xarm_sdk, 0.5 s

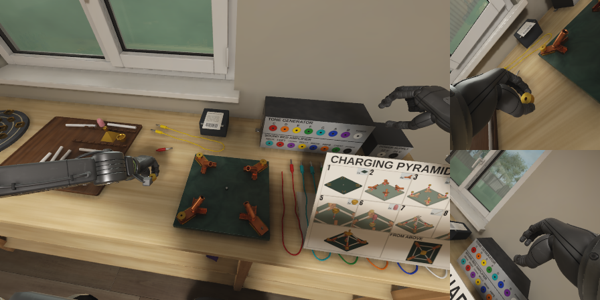R 511 -288 371, 58 27 -76, 69 32 64, 28, tips 13 19 105, 20 59 105, 5 60 105, -8 34 55, -18 33 50. L 458 298 91, 1 1 -100, -100 4 -1, 18, tips 12 -23 104, 20 -53 105, 6 -55 106, -8 -36 47, -19 -35 43. Base. Head 8 48. Camera 131 11 629, 66 9 -74, 14 -99 0
right.set_servo_cartesian([511.2, -288.5, 371.4, 139.9, -0.1, 114.8])
right.set_gripper_position(297)
right.move_thumb(12.9, 18.9, 104.8)
right.move_index(19.8, 59.4, 105.3)
right.move_middle(5.1, 60.0, 105.3)
right.move_ring(-8.2, 34.0, 55.5)
right.move_little(-18.1, 32.8, 49.7)
left.set_servo_cartesian([458.0, 297.5, 91.0, -179.6, 0.5, -92.1])
left.set_gripper_position(191)
left.move_thumb(12.3, -23.1, 104.5)
left.move_index(19.6, -53.0, 105.4)
left.move_middle(5.5, -54.5, 105.6)
left.move_ring(-8.3, -36.2, 46.7)
left.move_little(-18.6, -35.4, 42.8)
base.move(0.0, 0.0, 0.0)
head.move(8.0, 48.0)

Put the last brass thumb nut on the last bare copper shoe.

right.set_servo_cartesian([511.1, -288.6, 371.3, 139.9, -0.1, 114.8])
right.move_thumb(13.0, 19.0, 104.9)
right.move_index(19.7, 58.9, 105.2)
right.move_ring(-8.3, 34.0, 54.9)
right.move_little(-18.0, 32.9, 49.7)
left.set_servo_cartesian([420.5, 152.1, 106.9, -179.4, 0.3, -109.7])
left.set_gripper_position(37)
left.move_thumb(13.6, -37.9, 100.4)
left.move_index(18.6, -46.5, 103.4)
left.move_middle(5.2, -46.8, 102.5)
left.move_ring(-8.3, -36.3, 46.4)
left.move_little(-18.3, -35.5, 43.0)
base.move(-0.1, 0.0, 0.0)
head.move(8.1, 48.0)
